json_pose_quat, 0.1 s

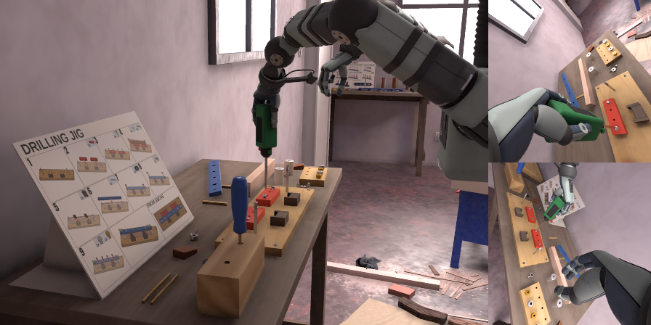R 407 -320 286, -1 0 -100, 87 50 -1, 22, tips 13 22 105, 20 57 106, 6 56 106, -8 34 55. L 539 -49 228, 5 5 -100, -49 87 2, 34, tips 22 -14 104, 16 -63 106, 3 -60 105, -11 -55 102. Base. Camera 251 1181 432, 26 -94 -23, -96 -27 0
{"right": {"position": [0.407, -0.320, 0.286], "rotation": [0.003, -0.501, -0.865, 0.001], "gripper": 0.022, "thumb": [0.013, 0.022, 0.105], "index": [0.020, 0.057, 0.106], "middle": [0.006, 0.056, 0.106], "ring": [-0.008, 0.034, 0.055]}, "left": {"position": [0.539, -0.049, 0.228], "rotation": [0.031, -0.255, 0.966, 0.019], "gripper": 0.034, "thumb": [0.022, -0.014, 0.104], "index": [0.016, -0.063, 0.106], "middle": [0.003, -0.060, 0.105], "ring": [-0.011, -0.055, 0.102]}, "base": [0.000, 0.000, 0.000]}

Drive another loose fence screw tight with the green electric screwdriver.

{"right": {"rotation": [0.003, -0.501, -0.865, 0.002], "gripper": 0.021, "index": [0.020, 0.056, 0.106]}, "left": {"position": [0.540, -0.049, 0.226], "gripper": 0.019, "thumb": [0.019, -0.052, 0.089], "index": [0.017, -0.038, 0.098], "middle": [0.004, -0.049, 0.101], "ring": [-0.010, -0.050, 0.100]}}
